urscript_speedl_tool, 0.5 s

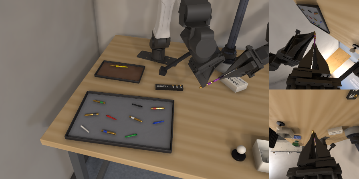R 225 482 601, 55 84 -4, -11 12 99, 5. L 288 458 609, -90 30 -30, 42 53 -73, 3. Camera 1398, 0 64 77, 100 0 0

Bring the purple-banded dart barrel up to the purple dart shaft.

speedl(in_tool([-0.001, 0.000, 0.000, 0.00, -0.01, 0.00]), a=5) # right
rq_move(253) # right
speedl(in_tool([0.002, -0.005, -0.002, 0.55, 0.02, 2.01]), a=5) # left
rq_move(255) # left
